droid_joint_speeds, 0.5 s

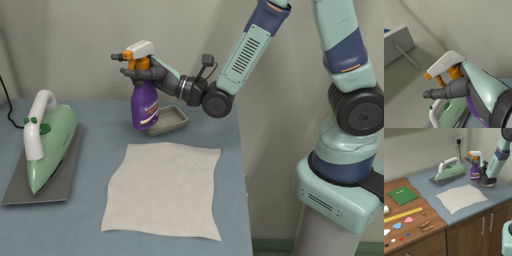R joints -43 26 0 130 9 -78 75, 426 375 216, 34 94 6, 90 -35 28, 48, tips 55 2 121, 23 97 127, 6 34 70, -8 27 74, -29 104 102. Camera -288 812 635, 60 -56 -57, -68 -73 0

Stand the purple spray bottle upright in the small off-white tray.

[-0.01, 0.07, 0.01, -0.03, 0.69, -0.17, -0.25, 0.49, 0.000, 0.000, 0.000, 0.000, 0.000, 0.000, 0.000, 0.000, 0.000, 0.000, 0.000, 0.000, 0.000, 0.000, 0.000]
